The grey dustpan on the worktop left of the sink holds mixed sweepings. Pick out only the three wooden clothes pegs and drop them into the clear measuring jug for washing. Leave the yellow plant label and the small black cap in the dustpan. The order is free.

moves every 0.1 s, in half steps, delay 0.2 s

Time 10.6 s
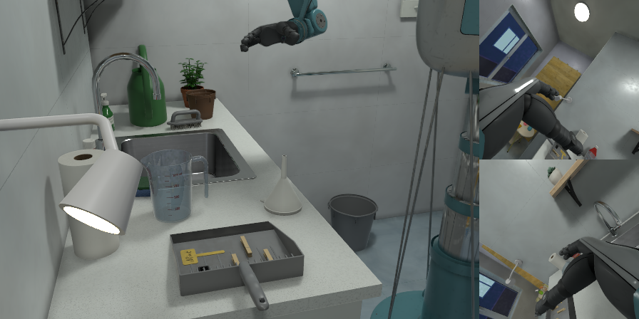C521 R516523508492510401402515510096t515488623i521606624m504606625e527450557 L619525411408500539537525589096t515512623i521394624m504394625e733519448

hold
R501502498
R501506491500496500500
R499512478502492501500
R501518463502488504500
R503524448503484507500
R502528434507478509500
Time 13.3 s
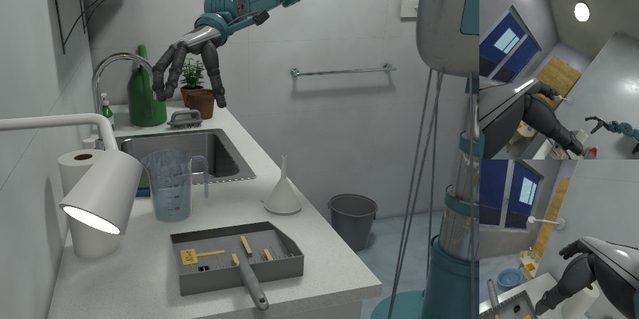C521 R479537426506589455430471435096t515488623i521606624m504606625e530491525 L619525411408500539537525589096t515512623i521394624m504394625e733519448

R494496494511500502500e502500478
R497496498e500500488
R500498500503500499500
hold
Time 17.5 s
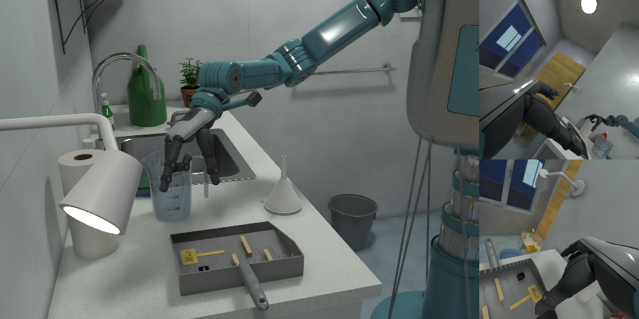C521 R476575424505594466430479431072t515488623i515605624m506543575e531538517 L619565411408500539537525589096t515512623i521394624m504394625e736555438

R510516492500508496500t500508502i500486502
R517526487501516494500t500511501i500484497
R522534483502526492500t500512500i500488493
R527542481503532490500t500510498i500489486
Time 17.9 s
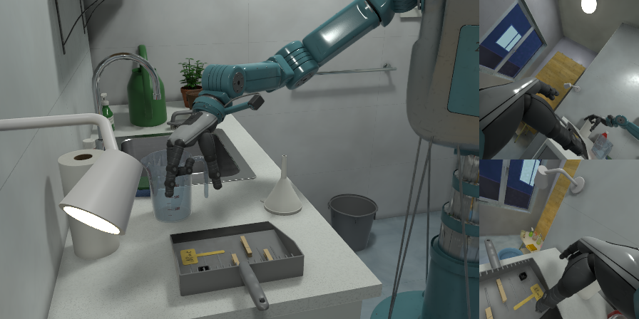C521 R477578423506594466427481434061t515492624i515595626m506543575e531539517 L619565411408500539537525589096t515512623i521394624m504394625e736555438

R527546481503534488500t500509493i501489485
R529548482503534488500t500511487i501490490
R530548485502534489500t500511484i501490495
R535552484503534490500t501511488i501491499
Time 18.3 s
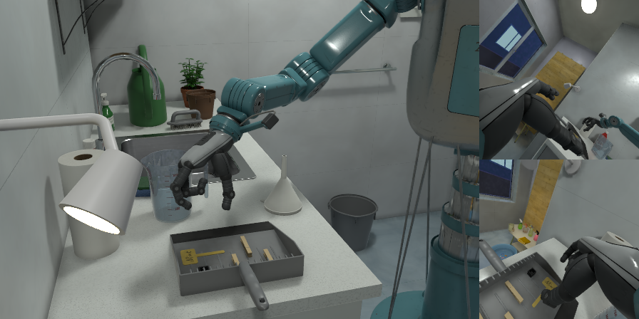C521 R483587419506594467412489453039t516507621i516578610m506543575e537545511 L619565411408500539537525589096t515512623i521394624m504394625e736555438

R540558484503530490500t501511494i501489500
R541554482501518494500t501510498i501495500
R537544485t501511499i501496500
R524530491
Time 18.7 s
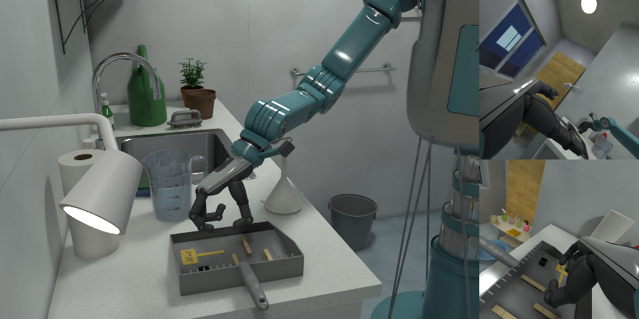C521 R491598416505594467404496474019t517520607i517566608m506543575e546551504 L619565411408500539537525589096t515512623i521394624m504394625e736555438

R510518494t500502500i500498499
R503508499t500501498i501491496m500500498
R500502500t500499500i500499500m500501500
Rt500502499i500498500
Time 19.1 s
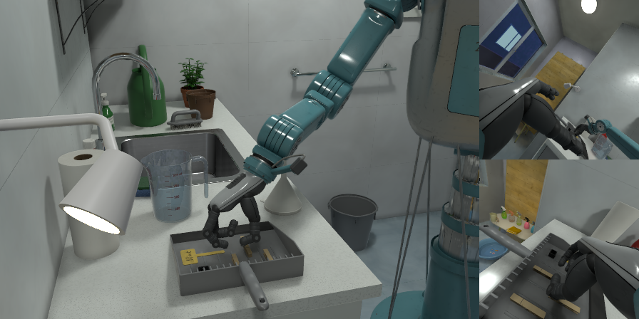C521 R495604414505594467403497475010t517528607i518564608m506543574e550554502 L619565411408500539537525589096t515512623i521394624m504394625e736555438

Rt501509497i501495498m500500498
R499502497t500502501i499502501m500500501
R499508490m500500501
R500518481i499505502
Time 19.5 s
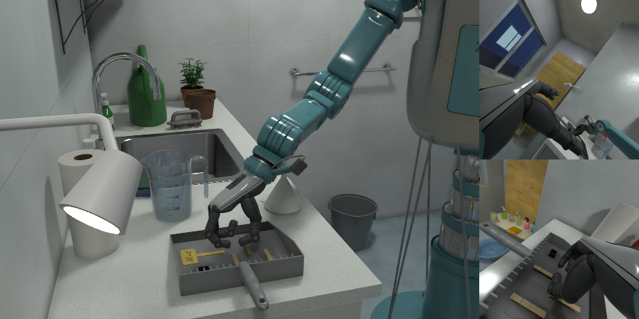C521 R495604414505594467403497475003t518533605i519558606m506544573e550554502 L619565411408500539537525589096t515512623i521394624m504394625e736555438

R501532479502500501500t500498500
R499544486t500499500
R500534493
R501520498
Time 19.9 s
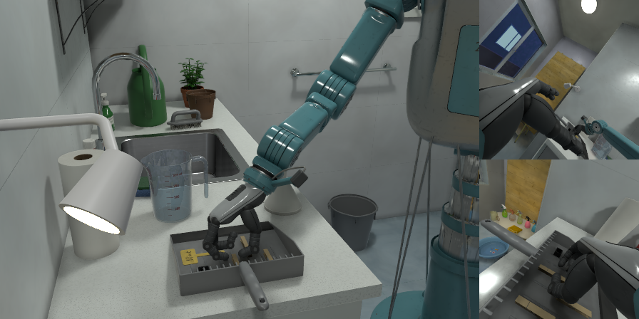C521 R495609411505595468403496475008t517531606i518563608m506544574e551553497 L619565411408500539537525589096t515512623i521394624m504394625e736555438

R502512501
hold
R499512502
Rt500498502
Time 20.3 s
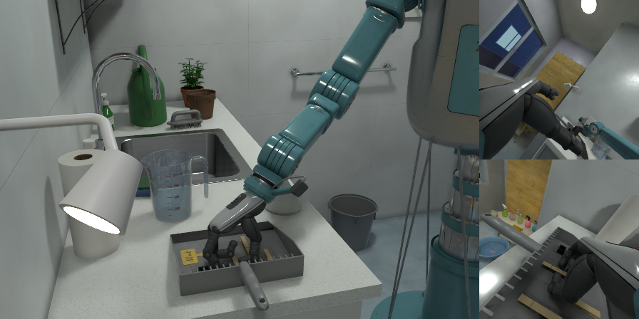C521 R495612410505594467403496475007t517531605i518563608m506544574e552552494 L619565411408500539537525589096t515512623i521394624m504394625e736555438

hold
R501510503
R501504503501500498500t500498503
R502498501t500501502i500497500
Rt500503501i501495500
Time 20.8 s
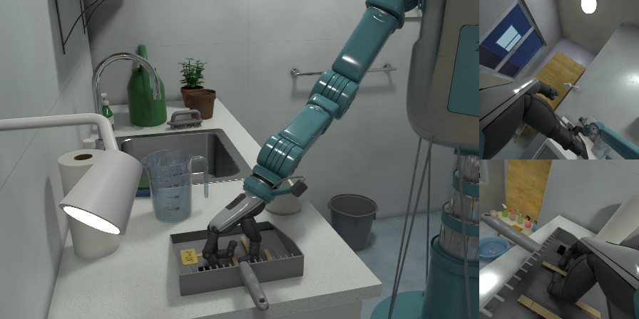C521 R495612410505594468403496474007t518531605i518563608m506544574e552552494 L619565411408500539537525589096t515512623i521394624m504394625e736555438

Rt500504500
Rt500504500i501495500
Ri500495500
Ri500495500
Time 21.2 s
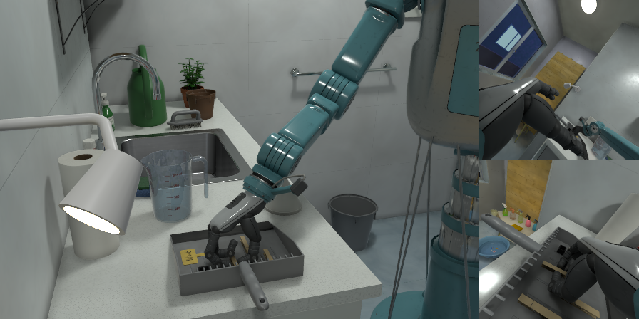C521 R495612410506595468403497474002t518534607i519559608m506544574e552552494 L619565411408500539537525589096t515512623i521394624m504394625e736555438

Ri500497500
Rt500499499i501499499m500500499
Rt500502497i501497497m500500497
Rt500504497i501495497
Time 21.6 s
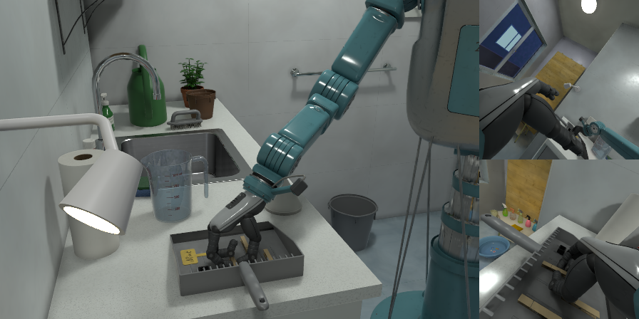C521 R495612410506595468403497474000t518535607i519555609m506544574e552552495 L619565411408500539537525589096t515512623i521394624m504394625e736555438

Rt500502498i500498498m500500497
R499492502t500502500i500498500m500500497
R497484501m500500497
R492472505m500500497
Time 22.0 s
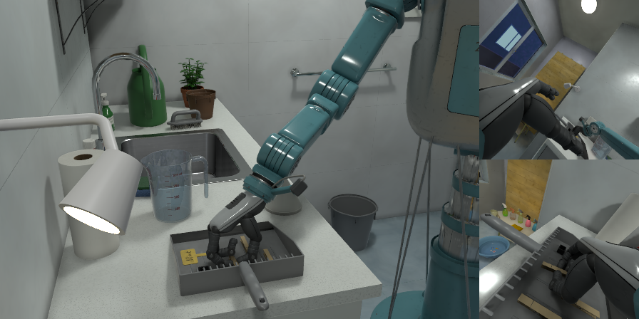C521 R495612410506595468403497474000t518535605i519555607m506544571e552552495 L619565411408500539537525589096t515512623i521394624m504394625e736555438

R488460512i500497499m500500497
R481456521
R474460524
R475470522
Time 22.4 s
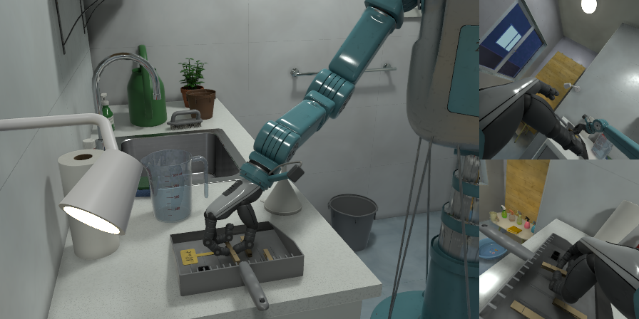C521 R493605412505595468403497475000t518535606i519554608m506544567e550552497 L619565411408500539537525589096t515512623i521394624m504394625e736555438

R480482518
R488490512
R493494508
hold
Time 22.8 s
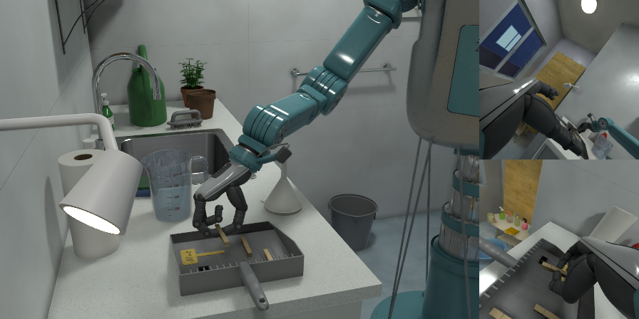C521 R488599416506595468403497474000t518535606i519554608m506544567e547551501 L619565411408500539537525589096t515512623i521394624m504394625e736555438

hold
hold
R494494506500502500500
R488484516502504501500
R476470532501508503500
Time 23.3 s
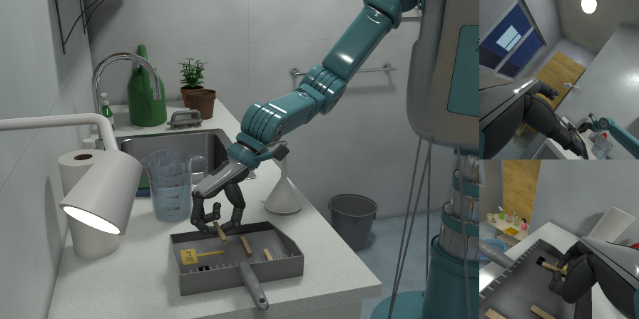C521 R488598417506595468403497475000t518535606i519554608m506544567e546551502 L619565411408500539537525589096t515512623i521394624m504394625e736555438

R467456548498512503500e481492540
R461444558498516503500
R457436565500518504500
R457434568500518504500
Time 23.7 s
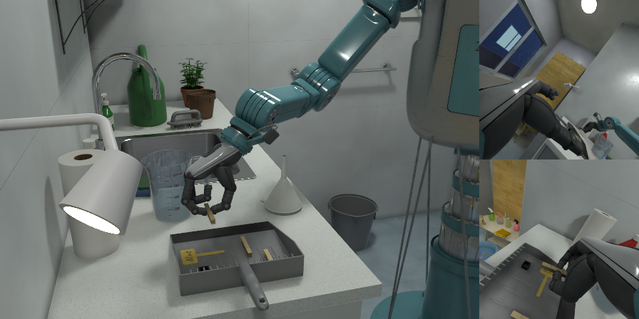C521 R482591425501594467402495482000t518535606i519554608m506544567e544551507 L619565411408500539537525589096t515512623i521394624m504394625e736555438

R458436571500518504500
R456446574500516504500t501504499i501496498
R453458579500514504500t501503499i501497498
R451480583501510503500t500503499
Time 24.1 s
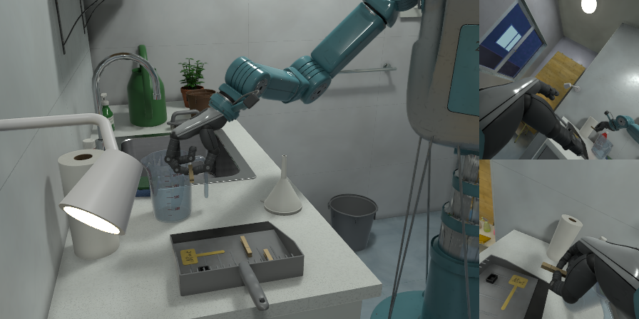C521 R473577440494594467401491495000t518535606i519554608m506544567e540548517 L619565411408500539537525589096t515512623i521394624m504394625e736555438

R452498581
R461512565
R473520545
R484520523
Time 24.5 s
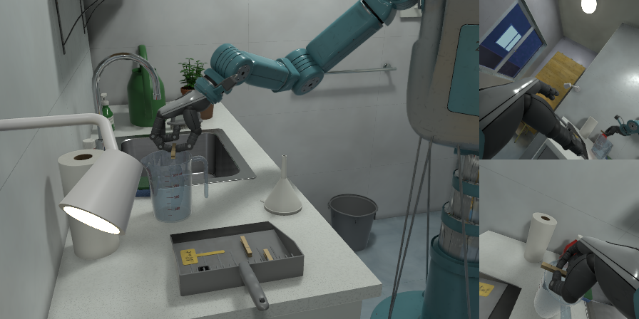C521 R462574457490594467401490501000t518535606i519554608m506544567e537545528 L619565411408500539537525589096t515512623i521394624m504394625e736555438

R492514509
R499506502
hold
hold
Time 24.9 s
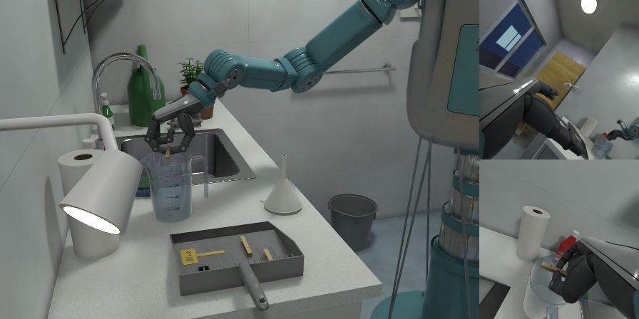C521 R459577462490594467401490500000t518535606i519554608m506544567e537544532 L619565411408500539537525589096t515512623i521394624m504394625e736555438

R500502500
Rt500502499i500498499
R500500500t500501500i500499500
R500498500t500499500i500501500
Rt500498500i500501500
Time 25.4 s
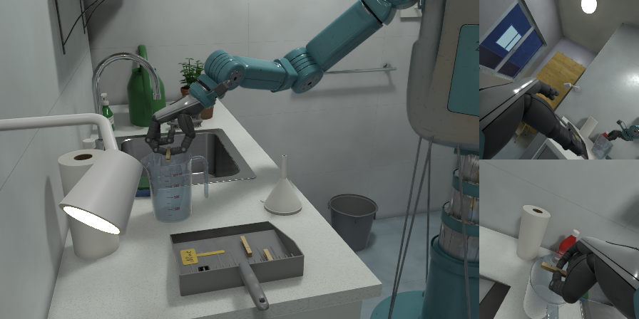C521 R459577462490594468401490501000t518535606i519554608m506544567e537545532 L619565411408500539537525589096t515512623i521394624m504394625e736555438

R500498500t500498500i500502500
Rt500497500i500503500
Rt500495500i499507499m500500501
Rt500494500i499509499m500500504
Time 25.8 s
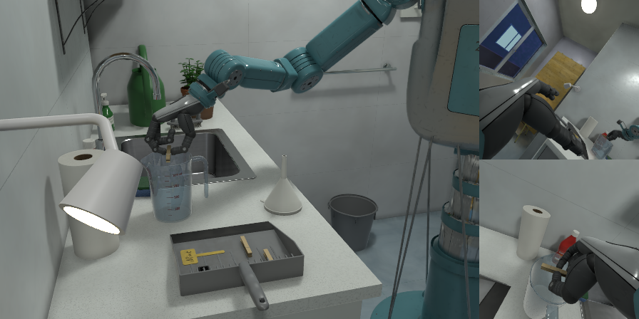C521 R460577462490594468401490501001t518534606i519556608m506544567e537545532 L619565411408500539537525589096t515512623i521394624m504394625e736555438

Rt500497500m500500506
Ri499504500
Rm500500504
hold
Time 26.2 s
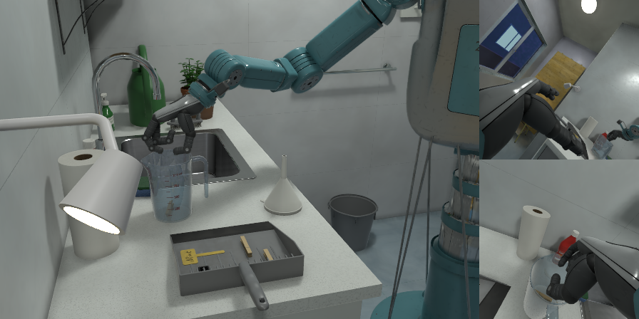C521 R460577462490594468401490501011t518528606i518564607m506544570e537545532 L619565411408500539537525589096t515512623i521394624m504394625e736555438

R501500498t500502500i500498500
R505494491t500502499
R513488482500496500500t500502500i500499500
R528482461499492497500t500501499i500499499e493496489
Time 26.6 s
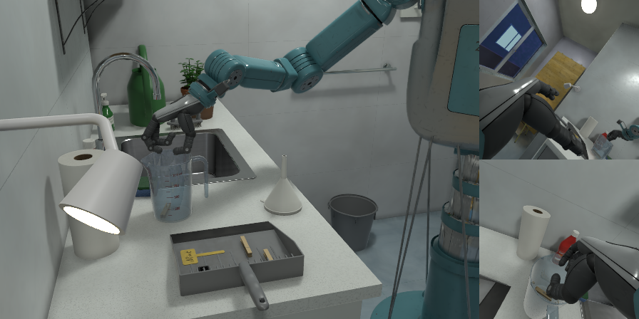C521 R460577461490594468401490501010t518529606i518565608m506544574e537545532 L619565411408500539537525589096t515512623i521394624m504394625e736555438

R542482441500488496500t500500501i500499500
R553500431500486496500t500500499i500498500 L500500500
R560526426500484496500t500503499i501496499m500500498
R560550434500482496500t500499500i500500501m500500501
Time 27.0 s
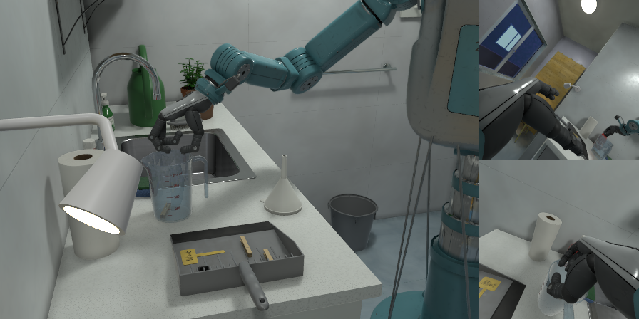C521 R467574452494594467401492494008t518531606i518564607m506544574e536544529 L619565411408500539537525589096t515512623i521394624m504394625e736555438

R560566442500482496500t500499501m500500501
R561574452500482496500i500502501
R563578456500484496500i500501500
R567576461499490497500
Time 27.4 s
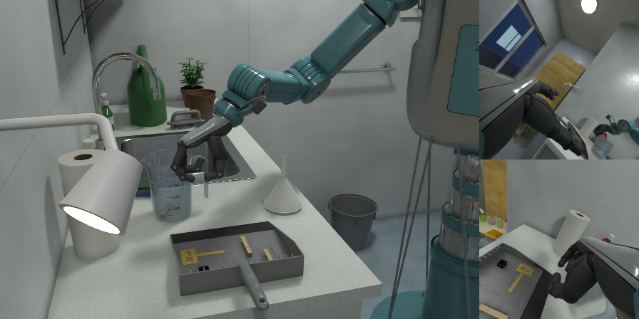C521 R480585438502594467402495481008t518530606i518563608m506543574e540549522 L619565411408500539537525589096t515512623i521394624m504394625e736555439

R568570464
R558560474
R544546480
R526530488
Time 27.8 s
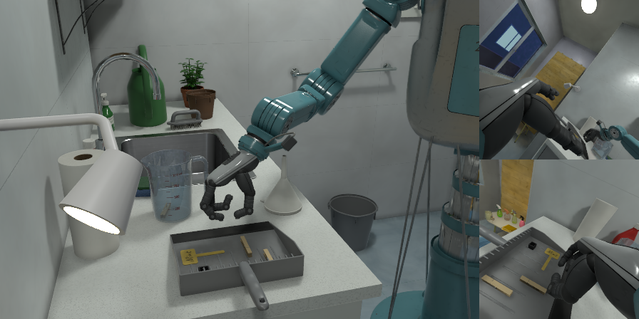C521 R494601430505594468403497475009t518530607i518564608m506543574e548556518 L619565411408500539537525589096t515512623i521394624m504394625e736555439

R512518495
R504508498
hold
hold
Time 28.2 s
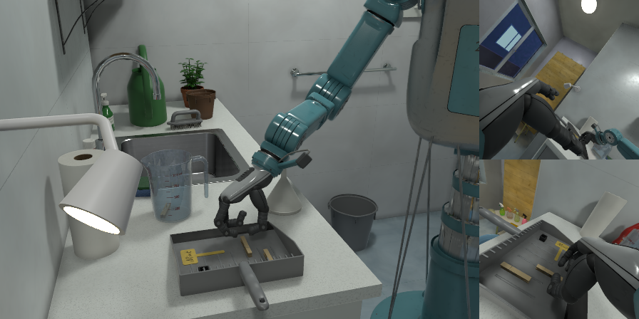C521 R499607428505594467403497475009t518530607i518564608m506543574e553559516 L619565411408500539537525589096t515512623i521394624m504394625e736555439

hold
R500504496
R503510490500498500500
R504516489
R502520492t500503500i500497500
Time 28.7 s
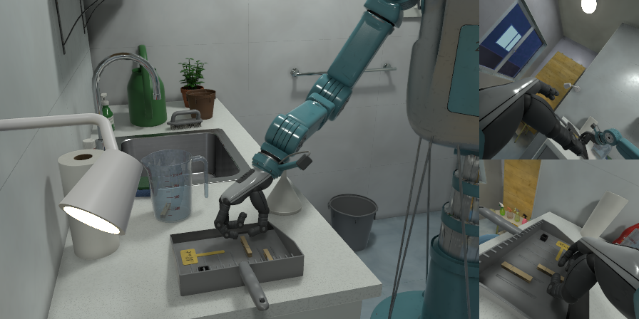C521 R499607427505594467403497475009t518530607i518564608m506543574e553559515 L619565411408500539537525589096t515512623i521394624m504394625e736555438

R502518497t500505500i500495500
R501512498i500495500
R500506500502500501500i501495500
Ri501495500
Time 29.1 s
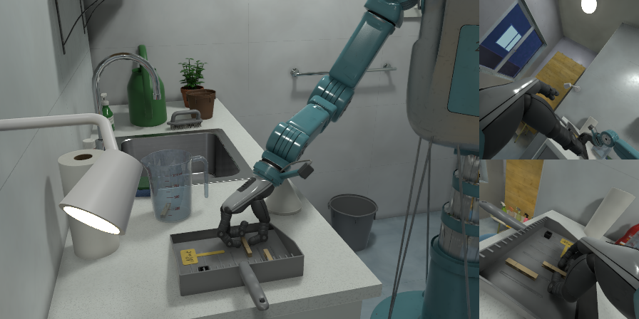C521 R500611425505594467403497475004t518533607i518561608m506543574e554559513 L619565411408500539537525589096t515512623i521394624m504394625e736555439

Rt500501500i501495500
Rt500502500i501494500
Rt500499499i500499499
Rt500501498i500498497m500500498
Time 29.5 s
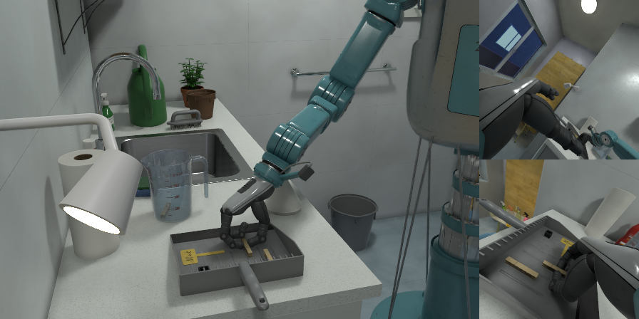C521 R500611426505595468403496475000t518535607i519556609m506543574e554559513 L619565411408500539537525589096t515512623i521394624m504394625e736555439

Rt500504497i500496496m500500497
R500498500
R500492500t501505498i501495498m500500497
R497484501m500500497e489494507
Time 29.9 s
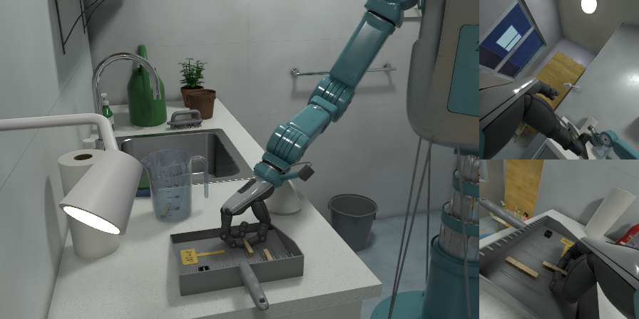C521 R500611426505595468403497475000t518535605i519554607m506544572e554559513 L619565411408500539537525589096t515512623i521394624m504394625e736555439

R492472505t501505498m500500497
R487460511m500500497
R475456518
R471460522m500500497
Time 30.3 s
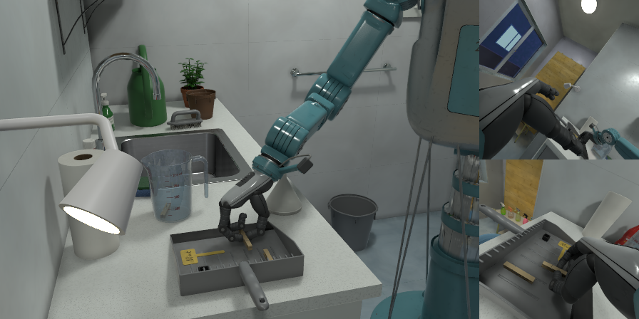C521 R499607426505595468403496475000t518535606i519554608m506544569e553558514 L619565411408500539537525589096t515512623i521394624m504394625e736555438

R473470519
R479482516m500500497
R486490508
R491496507
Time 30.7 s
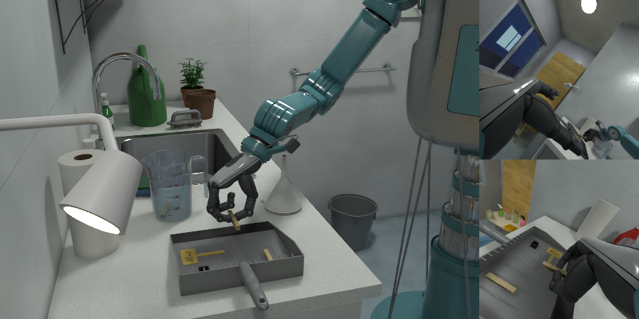C521 R493599430505595468403497475000t518535606i519554608m507544566e548556517 L619565411408500539537525589096t515512623i521394624m504394625e736555439

R496498502m500501498
hold
hold
R495488504500502500500
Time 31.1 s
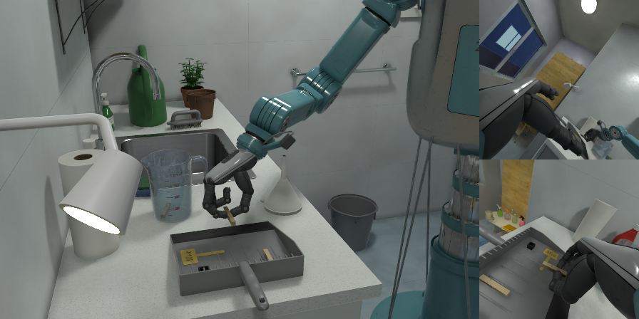C521 R492598431505595468403497474000t518535606i519554608m507544563e547555518 L619565411408500539537525589096t515512623i521394624m504394625e736555438

R488474512500504500500
R476454525499510502500
R464436537498514503500
R451426548500518504500
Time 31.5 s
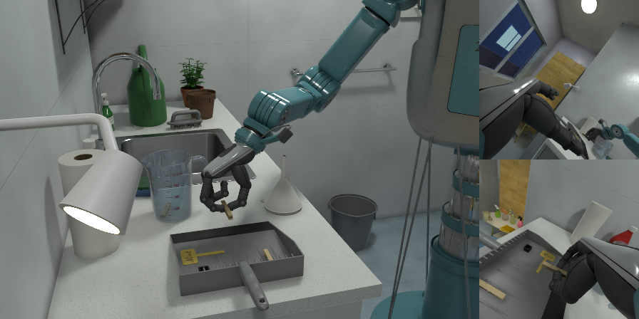C521 R490595433504595468403496477000t518535606i519554608m507545563e546554519 L619565411408500539537525589096t515512623i521394624m504394625e736555438

R443426552500522504500
R437432558499522506500
R432442564499520506500e472472528
R424462569501514503500
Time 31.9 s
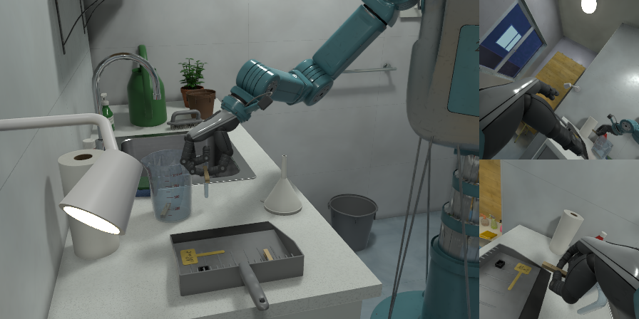C521 R479579443496594467401493491000t518535606i519554608m507545563e542551524 L619565411408500539537525589096t515512623i521394624m504394625e736555438

R425482567499508502500
R441506553499504502500
R460524537
R479528520
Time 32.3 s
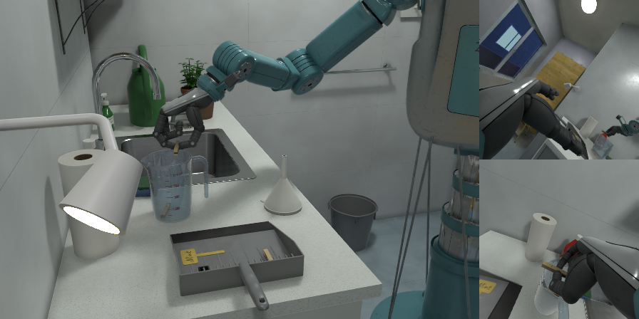C521 R463572457491594466400490500000t518535606i519554608m507545563e537545530 L619565411408500539537525589096t515512623i521394624m504394625e736555438

R491518507
R499508502
R500504500
hold
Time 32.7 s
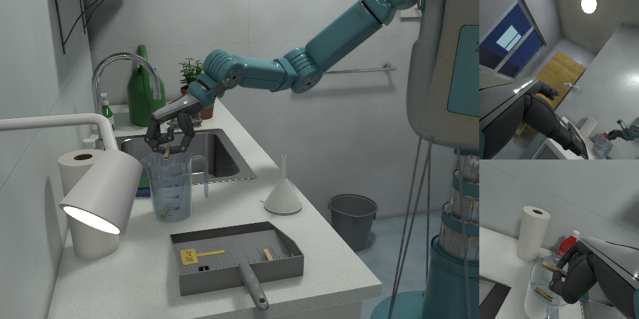C521 R459577461491594467400490500000t518535606i519554608m507545563e537545532 L619565411408500539537525589096t515512623i521394624m504394625e736555438

hold
R501498498t501504498i501496498
Rt500501499i500499499
R500498500t500499500i500501500
Rt500498500i500502500
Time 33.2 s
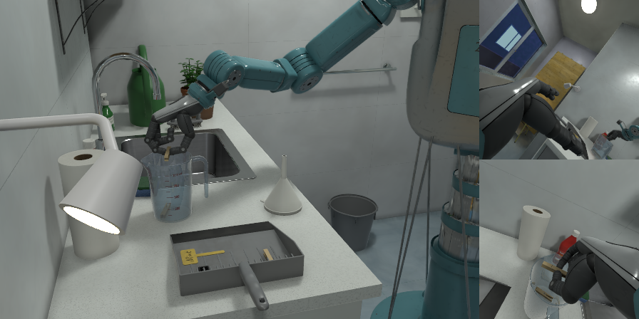C521 R459577461491594467400490500000t518535606i519554608m507545563e537545531 L619565411408500539537525589096t515512623i521394624m504394625e736555439

Rt500497500i500502500
Rt500497500i500502500
Rt500494501i499507500m500500502
Ri499509500m500499506
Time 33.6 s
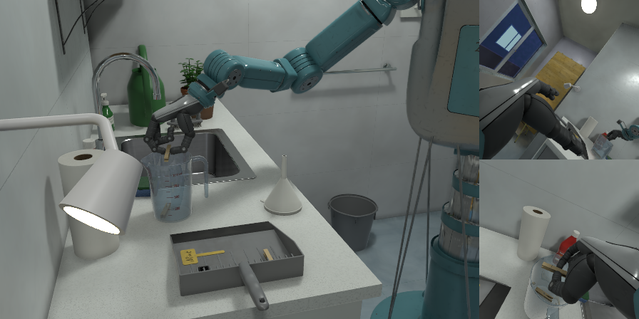C521 R459577461491594467400490500002t518533606i519556608m507545563e537545531 L619565411408500539537525589096t515512623i521394624m504394625e736555439

Rt500497500m500498507
Ri499504500m500499507
Rm500500506
hold
